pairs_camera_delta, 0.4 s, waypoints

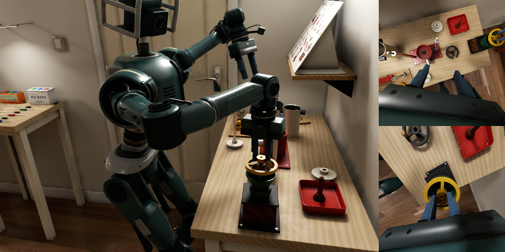R 205 90 860, 6 92 39, 88 13 -45, 25. L 225 -193 1119, 31 94 14, -68 32 -66, 60. Base. Camera 633, -6 -92 -38

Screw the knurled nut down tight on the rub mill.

R: position x=+0 y=-1 z=+0 rotation rx=-1.7 ry=-27.0 rz=-11.3 grip=+15 | L: position x=+0 y=+1 z=+0 rotation rx=+0.1 ry=+0.4 rz=-0.2 | base forward=+0 left=+0 turn_left=+0.0
